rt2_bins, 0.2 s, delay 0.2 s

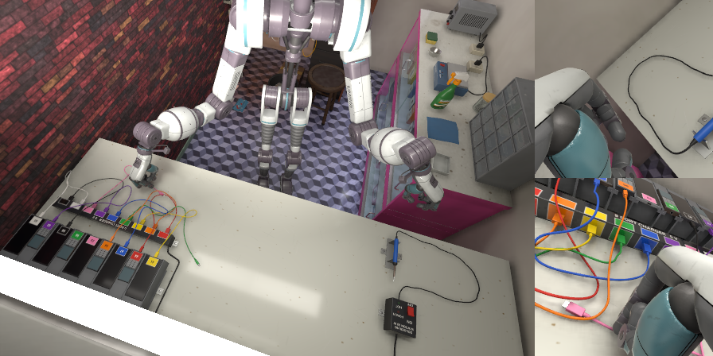R 516 -615 19, 6 8 -100, 83 -56 0, 0, tips 29 54 100, 26 59 153, 9 54 93. L 621 483 200, 0 1 -100, -50 -87 -1, 3, tips 24 -41 133, 27 -75 135, 9 -55 93. Base. Camera 1072 -109 1102, -50 2 -86, -4 100 5

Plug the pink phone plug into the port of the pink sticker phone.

0 122 118 128 128 128 128 255 128 128 128 128 128 128 128 128 128 128 128 128 128 128 128 249 128 128 128 128 128 128 128 128 128 128 128 128
